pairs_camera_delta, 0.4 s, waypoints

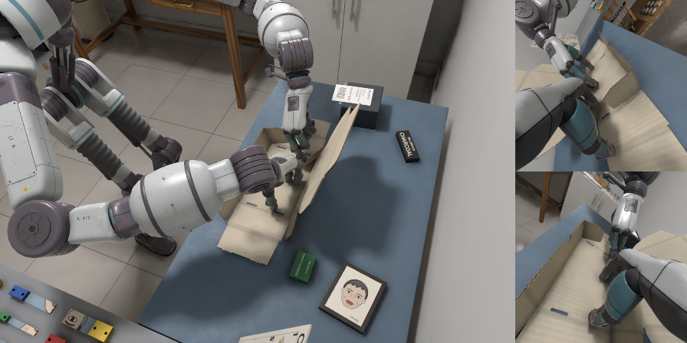R 67 53 1055, 15 65 75, 53 -69 49, 75, tips 21 11 153, 30 106 155, 6 105 154. L 144 -83 1146, 44 61 66, 30 -79 53, 61, tips 21 -3 153, 21 -113 155, 8 -54 93. Base. Camera 881, -8 -63 -78

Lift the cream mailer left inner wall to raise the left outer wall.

R: position x=+2 y=+17 z=+19 rotation rx=+0.3 ry=+0.5 rz=+0.6 grip=-15 thumb thumb_x=+7 thumb_y=+7 thumb_z=+1 index index_x=-2 index_y=-4 index_z=+0 middle middle_x=+0 middle_y=-1 middle_z=+0 | L: position x=+6 y=-34 z=+25 rotation rx=-0.7 ry=-13.3 rz=+0.1 grip=-1 thumb thumb_x=+0 thumb_y=+0 thumb_z=+0 index index_x=+0 index_y=+0 index_z=+0 middle middle_x=+1 middle_y=+0 middle_z=-1 | base forward=+0 left=+0 turn_left=+0.0
